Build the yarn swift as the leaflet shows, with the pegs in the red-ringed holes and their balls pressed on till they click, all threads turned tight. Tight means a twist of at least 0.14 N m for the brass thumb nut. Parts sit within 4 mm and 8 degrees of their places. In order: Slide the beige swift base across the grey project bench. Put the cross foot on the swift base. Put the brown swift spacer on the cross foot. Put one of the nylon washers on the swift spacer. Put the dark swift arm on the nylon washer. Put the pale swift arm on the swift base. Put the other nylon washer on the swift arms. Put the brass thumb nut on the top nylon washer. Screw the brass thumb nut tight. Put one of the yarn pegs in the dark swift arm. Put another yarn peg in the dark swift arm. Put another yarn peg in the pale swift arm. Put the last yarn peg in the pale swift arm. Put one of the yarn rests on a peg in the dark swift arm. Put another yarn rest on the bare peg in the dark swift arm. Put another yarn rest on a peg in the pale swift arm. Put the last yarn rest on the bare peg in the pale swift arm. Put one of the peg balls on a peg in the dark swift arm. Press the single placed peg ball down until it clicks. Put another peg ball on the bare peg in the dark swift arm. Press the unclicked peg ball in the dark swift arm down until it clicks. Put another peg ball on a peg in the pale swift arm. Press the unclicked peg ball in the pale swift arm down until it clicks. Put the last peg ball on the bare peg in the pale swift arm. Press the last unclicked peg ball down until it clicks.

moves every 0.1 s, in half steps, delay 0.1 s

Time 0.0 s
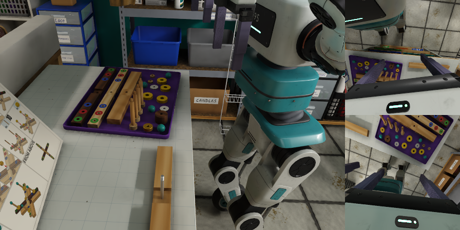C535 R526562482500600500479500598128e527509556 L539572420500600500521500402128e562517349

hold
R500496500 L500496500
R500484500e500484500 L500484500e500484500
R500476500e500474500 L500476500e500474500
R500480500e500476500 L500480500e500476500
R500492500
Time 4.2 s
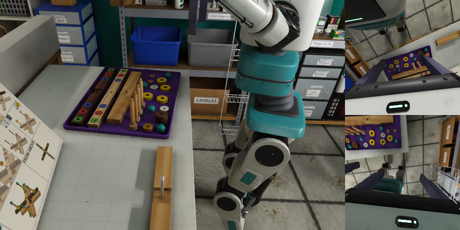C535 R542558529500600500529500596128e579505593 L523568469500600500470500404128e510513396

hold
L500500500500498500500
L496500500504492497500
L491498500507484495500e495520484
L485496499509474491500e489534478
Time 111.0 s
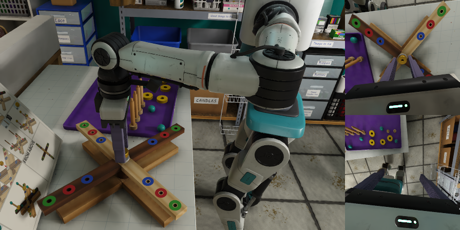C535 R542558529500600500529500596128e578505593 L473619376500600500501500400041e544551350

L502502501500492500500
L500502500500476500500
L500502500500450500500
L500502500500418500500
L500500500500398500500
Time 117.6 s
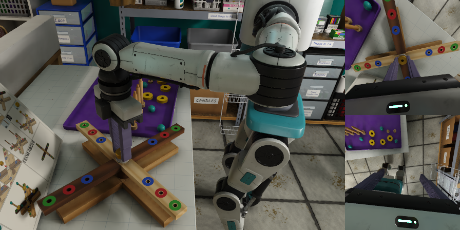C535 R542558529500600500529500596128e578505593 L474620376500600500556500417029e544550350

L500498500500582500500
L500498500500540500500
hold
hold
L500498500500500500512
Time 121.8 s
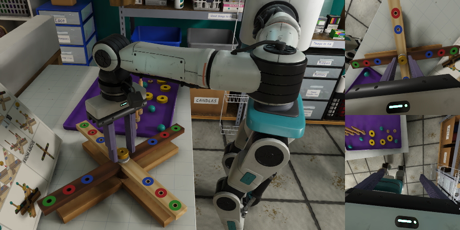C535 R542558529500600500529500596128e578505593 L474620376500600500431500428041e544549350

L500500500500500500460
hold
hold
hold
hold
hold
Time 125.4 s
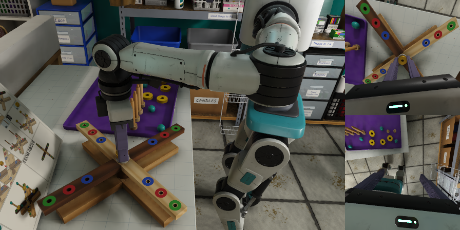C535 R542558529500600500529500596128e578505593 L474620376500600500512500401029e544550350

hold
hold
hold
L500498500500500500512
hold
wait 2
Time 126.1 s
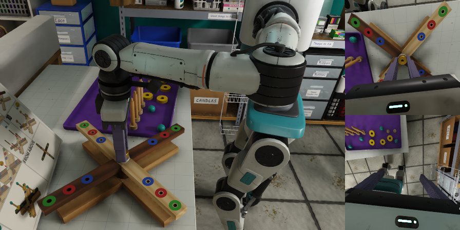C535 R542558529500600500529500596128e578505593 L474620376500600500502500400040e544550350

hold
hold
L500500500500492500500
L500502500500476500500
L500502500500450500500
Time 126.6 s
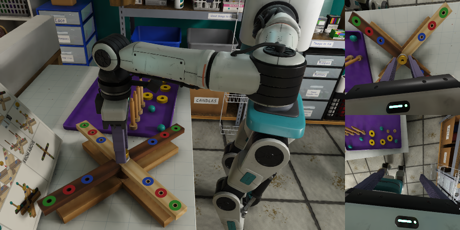C535 R542558529500600500529500596128e578505593 L474620376500600500511500401041e544550350

L500502500500418500500
L500500500500398500500
L500500500500392500500
L500500500500392500500
L500500500500390500500
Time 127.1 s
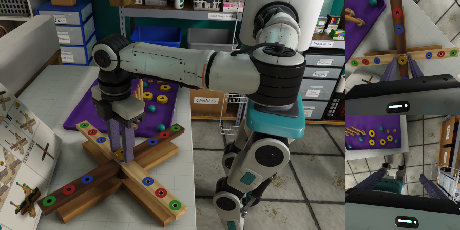C535 R542558529500600500529500596128e578505593 L474620376500600500585500447041e544550350

L500500500500390500500
L500500500500392500500
L500500500500392500500
L500500500500390500500
L500500500500390500500
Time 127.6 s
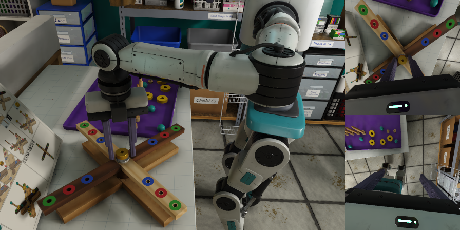C535 R542558529500600500529500596128e578505593 L474620376500600500589500546041e544550351

L500500500500390500500
L500500500500390500500
L500500500500392500500
L500500500499392502500
L500500500499390502500
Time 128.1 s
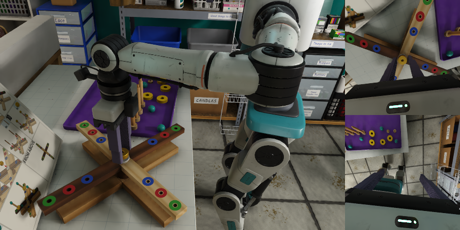C535 R542558529500600500529500596128e578505593 L473620376500600500507500600041e544550350

L500500500500390500500
L500500500500390500500
L500500500500392500500
L500500500500392500500
L500500500500390500500
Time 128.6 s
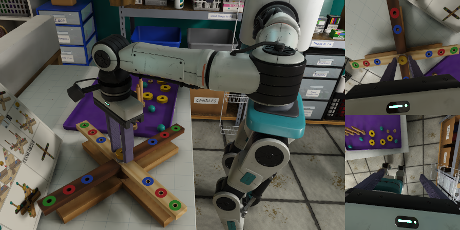C535 R542558529500600500529500596128e578505593 L474620376500600500418500557041e544550350

L500500500500390500500
L500500500500390500500
L500500500500392500500
L500500500500392500500
L500500500500390500500
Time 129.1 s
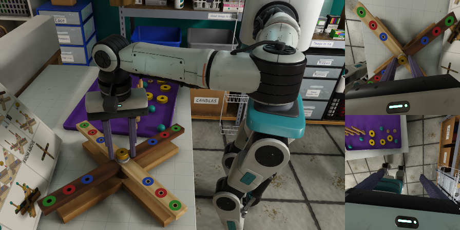C535 R542558529500600500529500596128e578505593 L474620376500600500409500459041e544549350

L500500500500414500500e499508497
L500500500500460500500
L499500502500490500500
hold
L500500500500502500460
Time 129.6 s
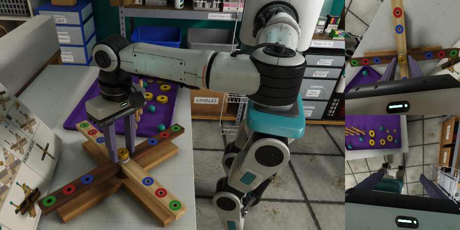C535 R542558529500600500529500596128e578505593 L474620376500600500432500427041e544550350

hold
L500500500500500500500
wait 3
L500502500
L500504500
L500506500500524500500
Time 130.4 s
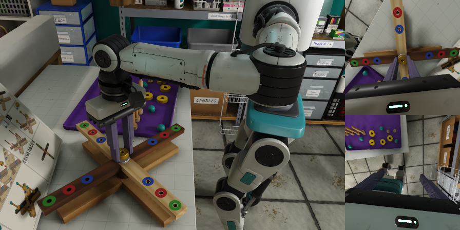C535 R542558529500600500529500596128e578505593 L474620376500600500431500428029e544550350

L500508500500568500500
L500508500500598500500
L500508500500608500500
L500506500500610500500
L500506500500610500500
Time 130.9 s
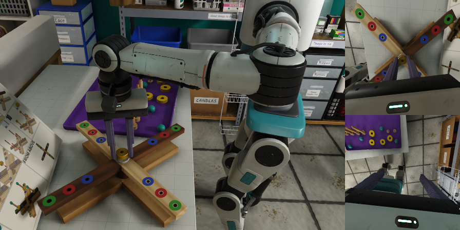C535 R542558529500600500529500596128e578505593 L474620376500600500400500502029e544550350

L500506500500610500500
L500506500500610500500
L500506500500610500500
L500506500500610500500
L500506500500610500500
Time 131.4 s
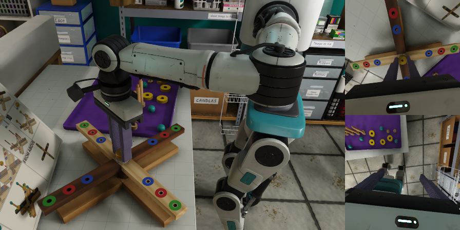C535 R542558529500600500529500596128e578505593 L474620376500600500450500586029e544550350

L500506500500610500500
L500506500500610500500
L500506500500610500500
L500506500500610500500
L500506500500610500500
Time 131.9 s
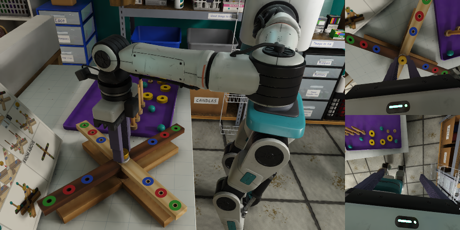C535 R542558529500600500529500596128e578505593 L474620376500600500547500588029e544550350

L500506500500610500500
L500506500500610500500
L500506500500610500500
L500506500500610500500
L500506500500610500500
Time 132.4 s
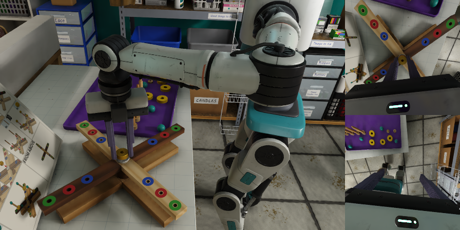C535 R542558529500600500529500596128e578505593 L474620376500600500600500506029e544550350

L500506500500608500500
L500506500500608500500
L500506500500610500500
L500506500500588500500
L500506500500544500500
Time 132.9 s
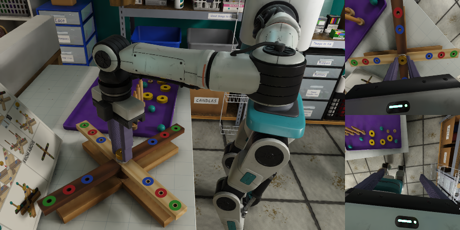C535 R542558529500600500529500596128e578505593 L474620376500600500564500423029e544550350

hold
hold
L500500500500500500500
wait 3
L500500500500500500513
hold
hold
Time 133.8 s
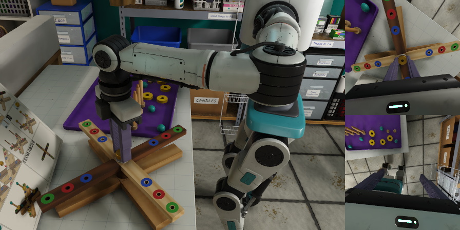C535 R542558529500600500529500596128e578505593 L474620376500600500560500420029e544550350

hold
hold
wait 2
L500488500500502500500
L500472500
L501458512500502500500
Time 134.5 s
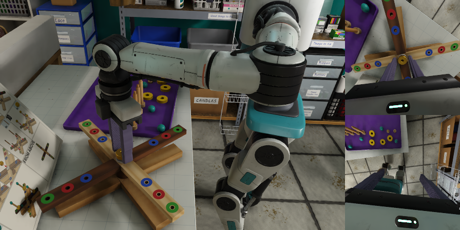C535 R542558529500600500529500596128e578505593 L474619376500600500559500419042e544549350

L499450527500502500482
L499452554
L500458581
L499466597
L499472601e428552541
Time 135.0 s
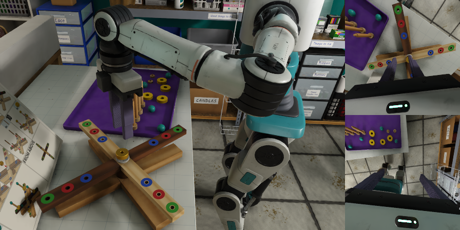C535 R542558529500600500529500596128e578505593 L474606390499600500558500419026e534562355

L499478604e428522546
L499480606e433506546
L499486606e436496548
L499492601e441486548
L501504584e458490537
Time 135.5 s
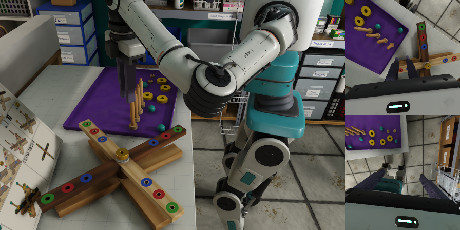C535 R542558529500600500529500596128e578505593 L473601418500600499558500419024e516564368

L500516564e473492526
L499528536e492492507
L500532513e502490496
L499522502e506494492
L500508500
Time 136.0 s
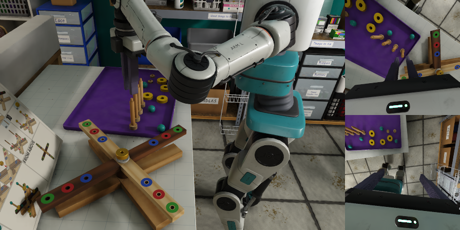C535 R542558529500600500530500596128e578505593 L473607430500600499559500419024e513562371

hold
hold
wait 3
L498502499
hold
hold
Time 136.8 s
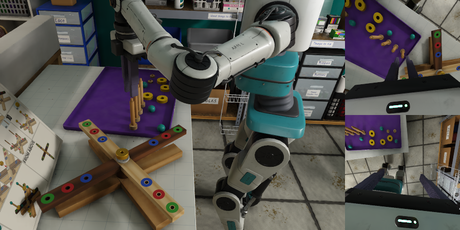C535 R542558529500600500529500596128e578505593 L473607430500600500558500419024e513562370

hold
L500516500
L500534500
L500546500
L500548500
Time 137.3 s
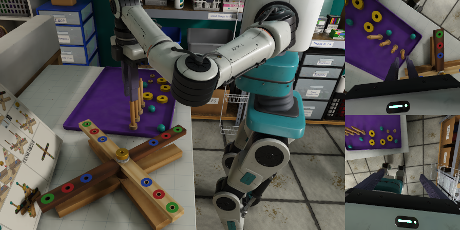C535 R542558529500600500529500596128e578505593 L473612430500600500558500419024e514563370

L501542498
L500532500
L500518500
hold
L500500500
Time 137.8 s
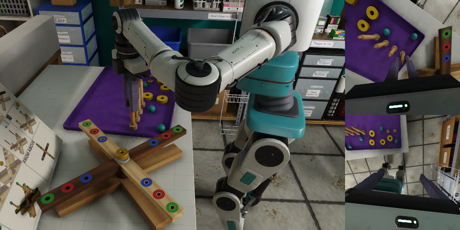C535 R542558529500600500529500596128e578505593 L473621430500600500558500419024e515566369

L500500500500500500476
hold
hold
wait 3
L500498500
L500488500
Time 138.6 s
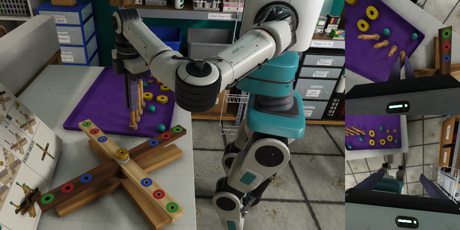C535 R542558529500600500529500596128e578505593 L473621430500600500558500419012e515566369

L500478500
L502472501
L500468500500498500500
L493454487500494500500
L489440469501490498500
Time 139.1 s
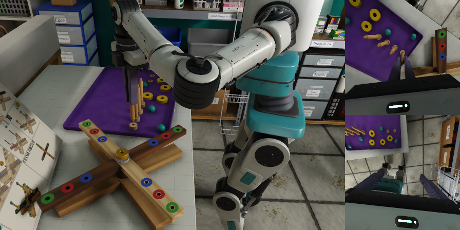C535 R542558529500600500529500596128e578505593 L473612429499600500560500420012e515563369

L481440442501484498500
L473448418498476499500
L469460404498470499500
L466470401499470502500
L466480398499470502500
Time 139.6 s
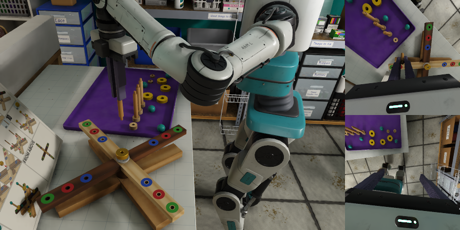C535 R542558529500600500529500596128e578505593 L465599407500600501576500436012e520558364

L465484395497468501500
L466488398497468501500
L466492398499468502500
L465494395499468502500
L463496395497468501500
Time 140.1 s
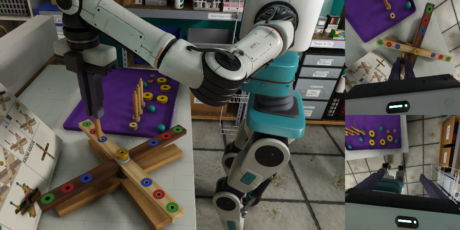C535 R542558529500600500529500596128e578505593 L456596379500600501592500461012e523556361

L462500396497468501500
L464504402497470501500
L470510412497474501500
L473518427497478501500
L482526457496486503500
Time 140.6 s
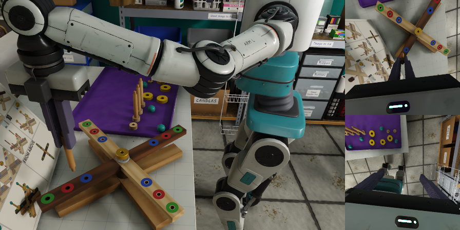C535 R542558529500600500529500596128e578505593 L448598354501600502599499487012e517554366

L491528484
L497518496
L497506501500500500500
hold
hold
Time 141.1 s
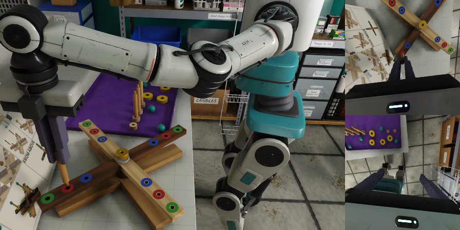C535 R542558529500600500529500596128e578505593 L446602352500600500599500490012e517555366

L500504500500500500509
L500506500
L498508499
L498508499
L500508500500500500509
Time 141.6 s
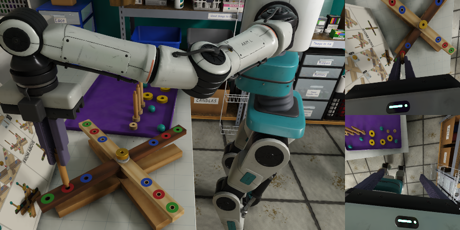C535 R542558529500600500529500596128e578505593 L446603352500600500599500490013e517556366

L500506500
L500506500500500500509
L500506500
L500504500
hold
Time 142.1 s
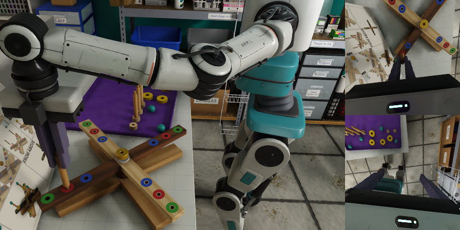C535 R542558529500600500529500596128e578505593 L446605352500600500599500490013e517557366

hold
L497500505500500500490
L493500510
L491500513
L492500511
hold
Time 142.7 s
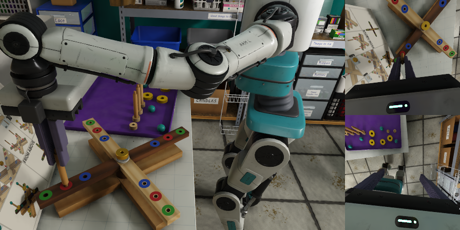C535 R542558529500600500529500596128e578505593 L445605354500600500599500490012e516557367

hold
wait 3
L500504500500500500509
L500510500
L500512500
L500510500
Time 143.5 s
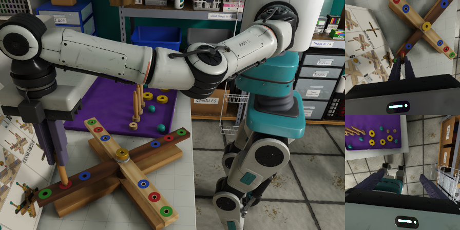C535 R542558529500600500529500596128e578505593 L444606354500600500599500490013e516557367

L500506500500500500509
L500502500500500500509
hold
L500500500500500500509
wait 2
L500500500500500500511
hold
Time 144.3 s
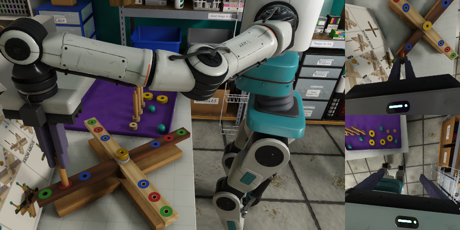C535 R542558529500600500529500596128e578505593 L444607354500600500599500490023e516557367

hold
hold
L500490500
L500474500
L500458500
L500446500
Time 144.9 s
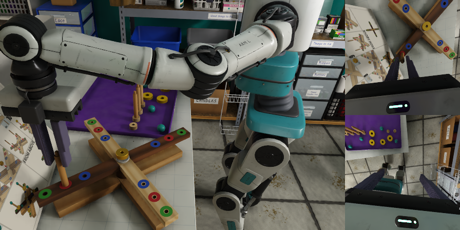C535 R542558529500600500529500596128e578505593 L445604354500600500599500490024e515555368

L503446511500502500500
L509458530498506499500
L518472555498512499500
L528484580500516500500
L533494596502518501500e526510476
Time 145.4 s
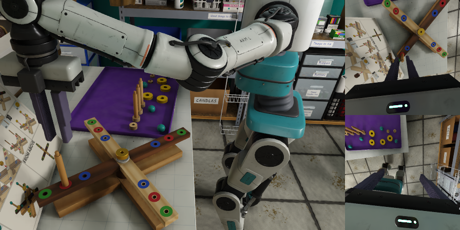C535 R542558529500600500529500596128e578505593 L447592363500600499599500483024e517554366

L535500600503520499500e520506483
L536504603501520498500e511506492
L534508602501520498500
L534510602503520499500
L534510602503520499500e494500503
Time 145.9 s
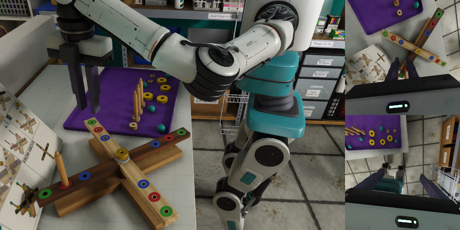C535 R542558529500600500529500596128e578505593 L457593390499600498594500465024e520556364

L533512604503520499500e485496512
L533512604504520497500e480498517
L536514603504520497500e476494519
L534516602501520498500e474496523
L534518599501520498500e468500531
